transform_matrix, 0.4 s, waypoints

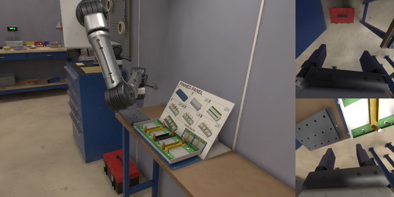R 276 -138 161, 0 0 -100, 1 -100 0, 60. L 265 411 210, 0 0 -100, 0 -100 0, 94. Base. Camera -41 -1246 625, 30 89 -35, 95 -31 3
right matrix: 1.000 0.008 -0.003 0.276 0.008 -1.000 0.003 -0.138 -0.003 -0.003 -1.000 0.161; gripper: 0.060
left matrix: 1.000 0.000 0.000 0.265 0.000 -1.000 0.000 0.411 0.000 0.000 -1.000 0.210; gripper: 0.094
base: 0.000 0.000 0.000

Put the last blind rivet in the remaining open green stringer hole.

done
